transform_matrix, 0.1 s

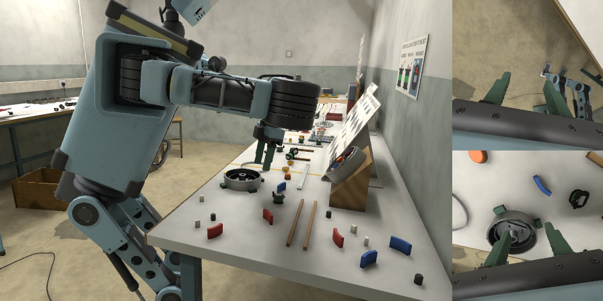R 375 -85 83, -19 -4 -98, 19 -98 0, 58. L 265 463 170, 0 0 -100, 12 -99 0, 58. Base. Camera 189 -965 385, 8 96 -28, 100 -8 0
right matrix: 0.964 0.187 -0.187 0.375 0.183 -0.982 -0.036 -0.085 -0.191 0.000 -0.982 0.083; gripper: 0.058
left matrix: 0.992 0.122 -0.005 0.265 0.122 -0.992 -0.004 0.463 -0.005 0.004 -1.000 0.170; gripper: 0.058
base: 0.000 0.000 0.000

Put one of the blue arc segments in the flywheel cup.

right matrix: 0.897 0.430 -0.102 0.397 0.427 -0.903 -0.051 -0.097 -0.114 0.002 -0.994 0.081
left matrix: 0.992 0.122 -0.005 0.265 0.122 -0.992 -0.005 0.463 -0.006 0.004 -1.000 0.169
